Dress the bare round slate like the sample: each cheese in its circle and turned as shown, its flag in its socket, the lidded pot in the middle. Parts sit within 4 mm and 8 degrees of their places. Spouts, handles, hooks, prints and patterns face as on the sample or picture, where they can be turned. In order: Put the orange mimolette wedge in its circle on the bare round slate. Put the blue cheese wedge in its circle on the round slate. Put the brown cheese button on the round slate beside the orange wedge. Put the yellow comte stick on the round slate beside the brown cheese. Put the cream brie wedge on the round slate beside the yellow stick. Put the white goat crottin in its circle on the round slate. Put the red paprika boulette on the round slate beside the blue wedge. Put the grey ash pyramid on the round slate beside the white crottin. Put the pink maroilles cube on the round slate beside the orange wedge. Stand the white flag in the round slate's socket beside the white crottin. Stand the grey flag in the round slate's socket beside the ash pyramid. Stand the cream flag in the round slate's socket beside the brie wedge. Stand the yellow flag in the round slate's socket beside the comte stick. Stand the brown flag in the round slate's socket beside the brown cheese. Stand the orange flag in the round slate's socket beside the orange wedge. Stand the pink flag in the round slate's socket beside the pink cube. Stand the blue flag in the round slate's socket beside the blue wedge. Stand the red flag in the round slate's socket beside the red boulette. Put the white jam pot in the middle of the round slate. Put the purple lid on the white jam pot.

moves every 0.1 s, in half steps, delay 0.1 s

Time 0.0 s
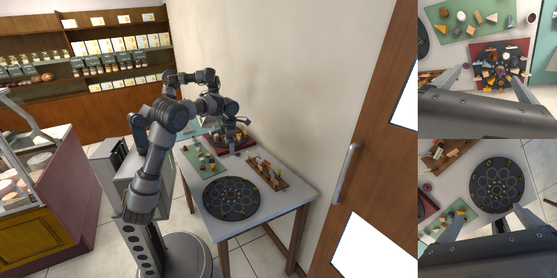C530 R512629445500600500505500400110e460556392 L496625554500600500495500600110e433560547

hold
R500496500 L500496500
R500488500e500490500 L500488500e500490500
R500478500e500476500 L500478500e500478500
R498468498e500464498 L500466498e500466502
R498458498e500458500 L498458498e500458500
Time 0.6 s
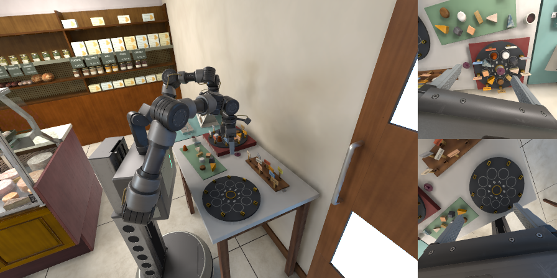C530 R513626445500600500505500400110e460554392 L497623554500600500495500600110e433558546

R500446498e498454500 L500448500e500452494
R500444500e496454502 L500444500e501450492
R500450500e498454502 L500448500e500452496
R500452500e500454500 L498452500e500454498
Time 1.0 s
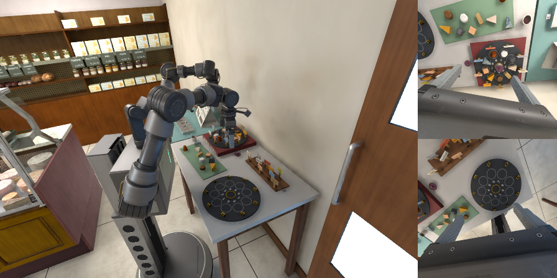C530 R512617445500600500505500400110e460545392 L497613554500600500495500600110e433549545

R500456500e502454500 L500456500e500454502
R500452500e500454500 L500452500e500454500
R500456500e500454500 L500454498e500454500
R500454498e500454500 L500454498e500454500
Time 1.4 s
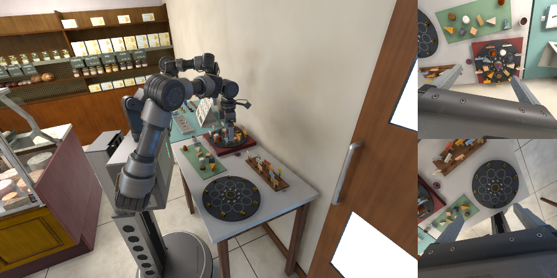C530 R512607445500600500505500400110e460536392 L497604555500600500495500600110e434540545

R500458498e502456500 L500458500e500456502
R500456500e500456500 L500456500e500456502
R500454500e500456500 L500454500e500456500
R500456500e500456500 L500456500e500456502
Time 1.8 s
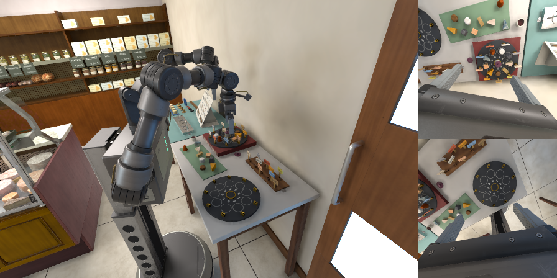C530 R513598445500600500505500400110e460527392 L497595554500600500495500600110e434531545

R500454500e500454500 L498454500e500454500
R500456500e500454500 L498456498e498454502
R500454498e500454500 L500454498e498454500
R498456498e500454498 L500456500e500456500
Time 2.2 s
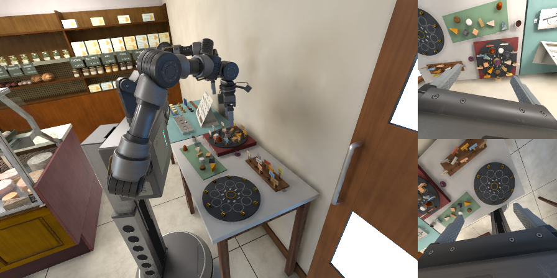C530 R513589445500600500505500400110e460518393 L496586554500600500495500600110e433522545

R498454500e500456500 L500454500e500456498
R500456500e500456500 L500456500e500456500
R500460500e502456500 L500460500e500458504
R500468500e504456498 L500468500e497462512
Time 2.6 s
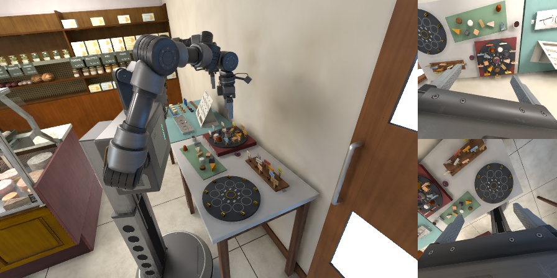C530 R512580445500600500505500400110e460509392 L497577554500600500495500600110e433513545

R500478500e504470498 L500478500e497474510
hold
hold
L500498498
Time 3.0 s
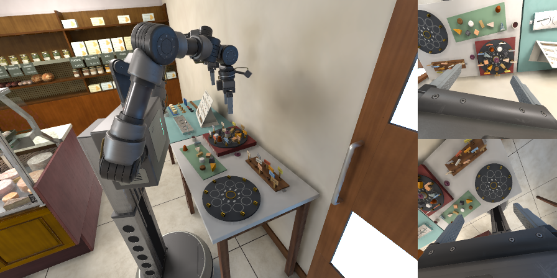C530 R512576445500600500505500400110e460503392 L496572555500600500495500600110e433507547

hold
hold
hold
B496500497
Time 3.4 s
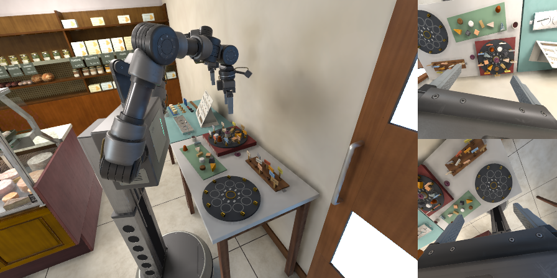C530 R513576445500600500505500400110e460503392 L497572554500600500495500600110e433507547

B484500488
B469501475
R486494495 L488494495 B456501464
R481492491 B449502459
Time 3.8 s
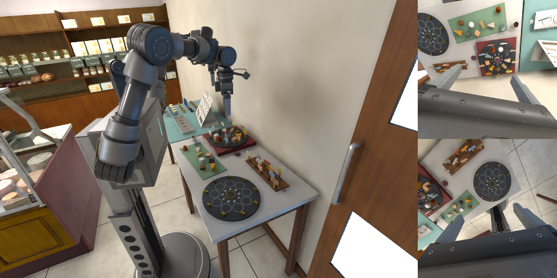C530 R509577441499600500501500400110e452503390 L497573551499600500499500600110e431507545

B448502458
L496498498 B454502462
B465501473
L516508507 B480500486
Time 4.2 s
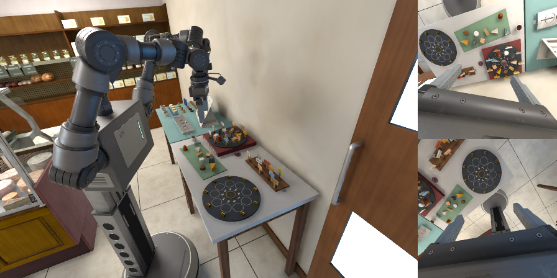C530 R483575426500600500489500401110e425503383 L485571537501600500511500599110e423507540

R516506507
R514504503
R508502499
L498498498
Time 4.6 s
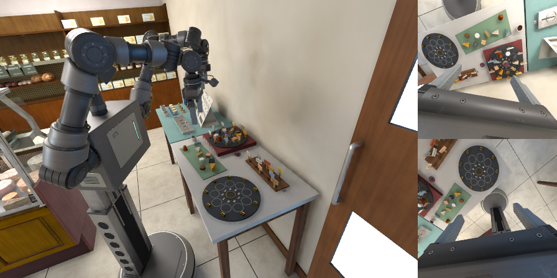C530 R480576426500600500486500401110e419503383 L485572536500600500514500599110e421507540

hold
hold
hold
L504502500
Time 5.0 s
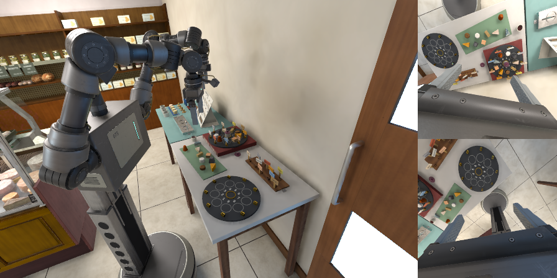C530 R480575425500600500486500401110e419503383 L484572536500600500514500599110e421507540

hold
hold
hold
R493506486500502500500
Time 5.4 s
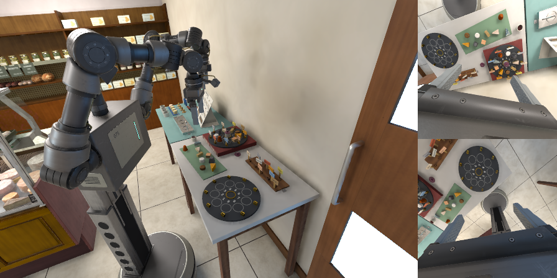C530 R481576425500600500486500401110e419503383 L485572536500600500514500599110e421507540

R490518467500506500500
R486536439500512500500
R480550414500516500500
R473560394500522500500
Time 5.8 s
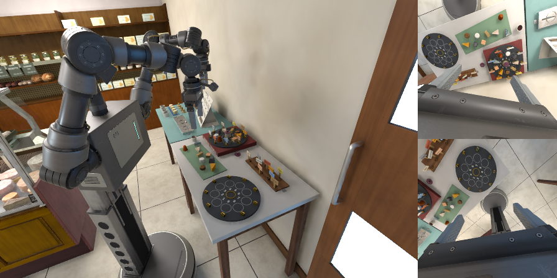C530 R479579419500600500482500402110e419502378 L484572536500600500514500599110e421507540

R470564384500530500500e516506383
R468566380500538500500e535526360
R470566380500544500500e538540354
R472568380500550500500e527544365
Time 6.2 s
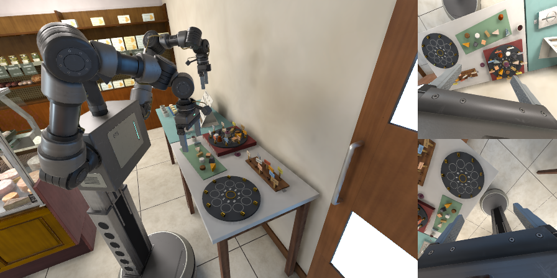C530 R473592398500600500463500407110e422503355 L484572536500600500514500599110e421507540

R472568382498554500500e519554369
R470568384498556500500e508556380
R468568384500554502500e502566380
R470566384500550500500e492564385
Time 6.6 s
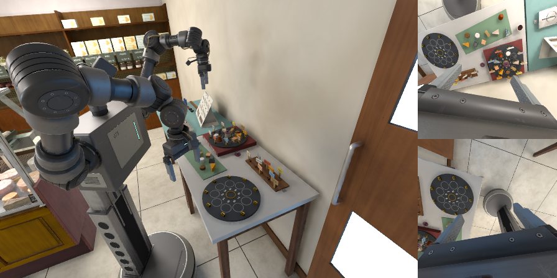C530 R467606374500600500433500426110e426513328 L485572536500600500514500599110e421507540

R470566384500546500500e486576385
R470566382498540500500e475576394
R470568382498534502500e467582398
R473564390498526500500e462580409
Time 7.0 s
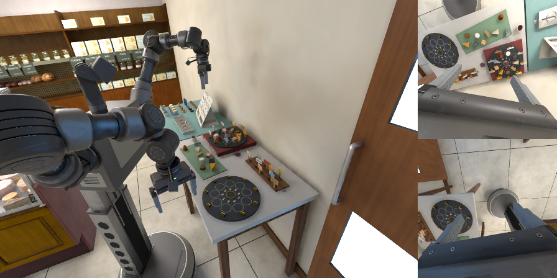C530 R461619350500600501413501451110e423528305 L485572536500600500514500599110e421507540

R474556402500518500500
R481542427500512500500
R487528451
R493514478498502500500
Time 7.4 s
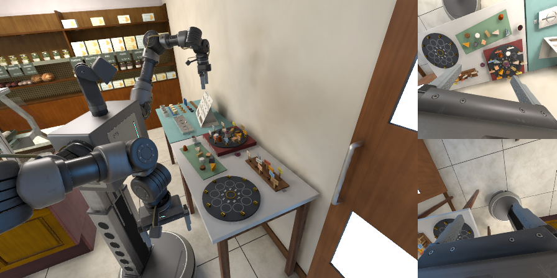C530 R456630331500600501406500465110e414542289 L485572535500600500514500599110e421507540

R498504494
hold
hold
hold
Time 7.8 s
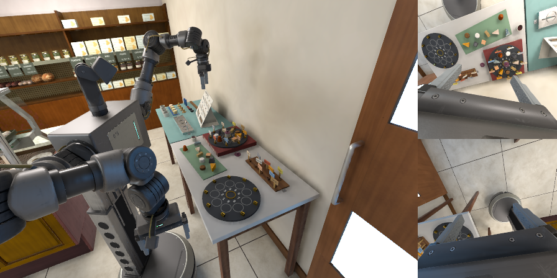C530 R455632328500600500406500465110e413544287 L485572536500600500514500599110e421507540

L498500500
L498502506
L493508516498502500500
L488516527498504500500
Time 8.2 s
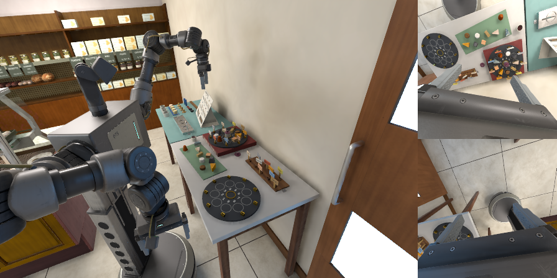C530 R455632328500600500406500465110e413544288 L484572536500600500514500599110e421507540

L482524537498506500500
L477532545496508500500
L470542552496512502500
L466554556494514502500
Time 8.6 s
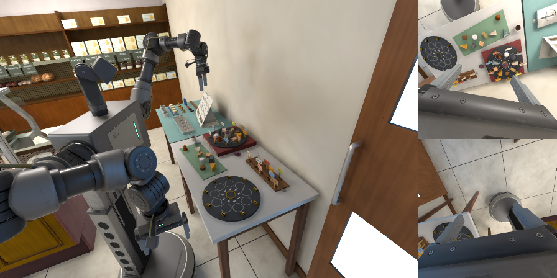C530 R455632328500600500406500465110e413544288 L481577543500600498517502598110e418510546

L462566558494516502500
L458578553492520501500
L455590549490524501500
L453604539486530501500
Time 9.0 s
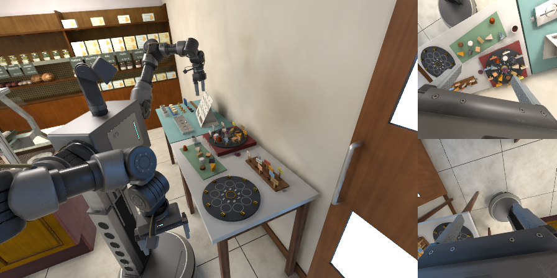C530 R455632328500600500406500465110e413544288 L474589554499600493528507596110e412519559

L456614523484536501500
L464618500480544499500
L474620476476552494500e492608564
L483620457473558490500e498620560
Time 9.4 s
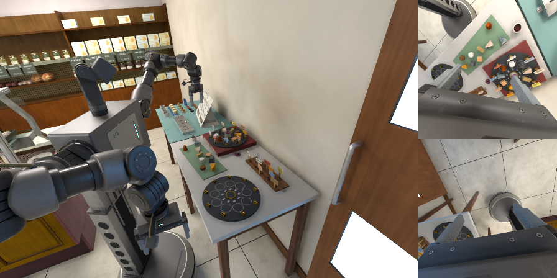C530 R455632328500600500406500465110e413544288 L466611559496598483551517584110e406536573

L485622449471558486500e501628552
L487614453473550484500e497624542
L491608455477544484500e500618532
L498602446479542483500e511608519
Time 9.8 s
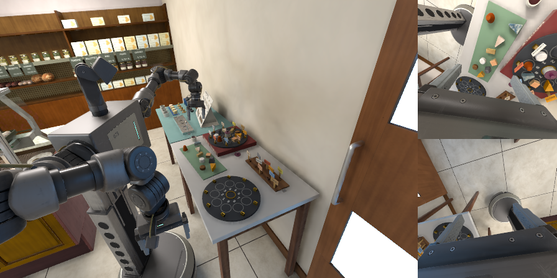C530 R455632328500600500406500465110e413544288 L462638549494593464582525552110e406566585

L505598430479544483500e526602508
L512592415481548481500e542600501
L516586405483554481500e555598494
L521574395485558477500e565588482
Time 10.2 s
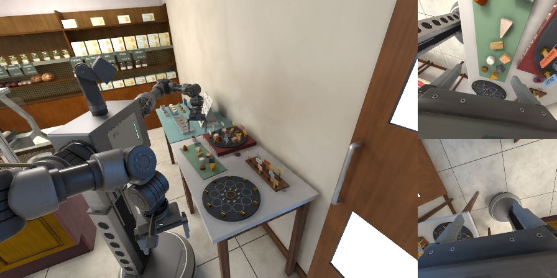C530 R455632328500600500406500465110e413544288 L463655537493589455595520524110e410581586

L521564391487560477500e578572473
L519552391490562475500e582554467
L519542393494564474500e591538460
L519534399496566474500e591528454
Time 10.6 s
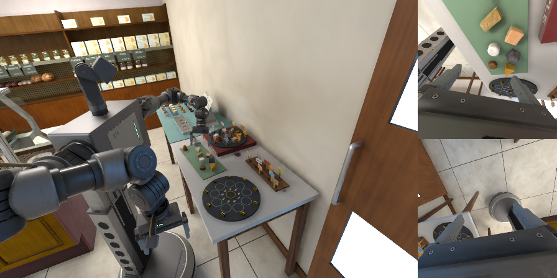C530 R455632328500600500406500465110e413544288 L467669515486586451598505482110e425597581

L518528409500566472500e596510448
L517522421504564472500e592496446
L516514435506564472500e588482444
L518508447508562474500e580474443
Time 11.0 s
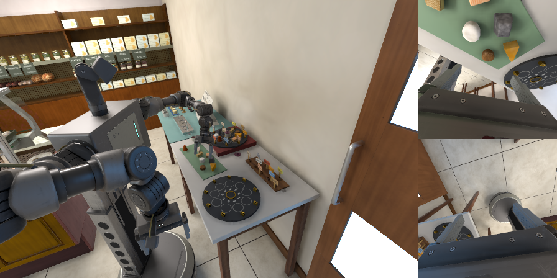C530 R455632328500600500406500465110e413544288 L471675497482589458579488440110e444599571

L519504461512558475500e574464443
L520502473514554475500e568454444
L521500483516552475500e560450446
L524496494516548477500e551446449
